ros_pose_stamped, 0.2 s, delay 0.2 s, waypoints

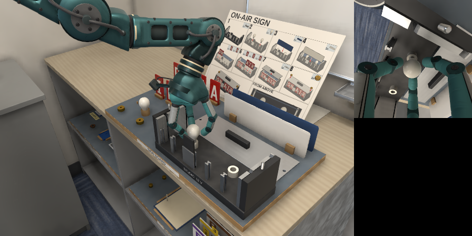R 535 -38 103, 7 -4 -100, 96 27 5, 41, tips 0 -29 152, 25 14 152, -25 14 152. Base. Camera 313 -598 555, 25 78 -57, 94 -34 -6
pose: {position: {x: 0.5350, y: -0.0376, z: 0.1032}, orientation: {x: 0.605, y: 0.795, z: 0.003, w: 0.039}}
gripper: {position: 0.0406}
thumb: {thumb_x: 0.0000, thumb_y: -0.0290, thumb_z: 0.1520}
index: {index_x: 0.0245, index_y: 0.0142, index_z: 0.1521}
middle: {middle_x: -0.0247, middle_y: 0.0143, middle_z: 0.1524}
base: {forward: 0.0000, left: 0.0000, turn_left: 0.000}

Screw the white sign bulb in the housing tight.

pose: {position: {x: 0.5344, y: -0.0378, z: 0.1026}, orientation: {x: 0.463, y: 0.885, z: 0.007, w: 0.040}}
thumb: {thumb_x: 0.0000, thumb_y: -0.0291, thumb_z: 0.1520}
index: {index_x: 0.0246, index_y: 0.0140, index_z: 0.1522}
middle: {middle_x: -0.0244, middle_y: 0.0139, middle_z: 0.1521}
